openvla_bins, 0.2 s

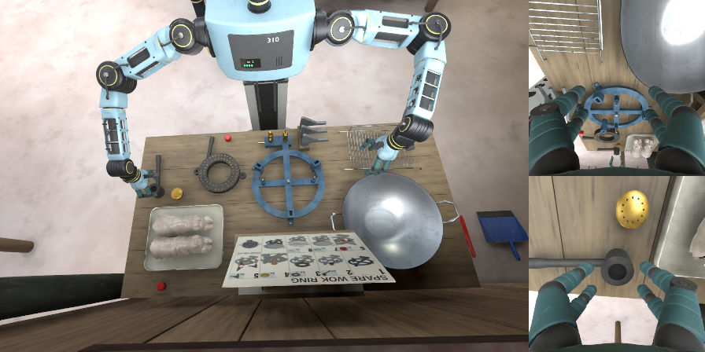R -504 48 1088, 5 35 93, 14 92 -36, 60, tips 19 -38 131, 19 38 131, -19 38 131, -19 -38 131. L 389 -60 910, -21 35 91, 4 93 -36, 83, tips 19 50 131, 19 -50 131, -19 -50 131, -19 50 131. Base. Camera 1831, -5 -35 -93

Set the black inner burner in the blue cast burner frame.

127 134 140 128 128 128 138 128 128 128 128 128 128 128 128 128 128 128 128 128 128 128 128 128 128 191 128 128 128 128 128 128 128 128 128 128 128 128 128 128 128
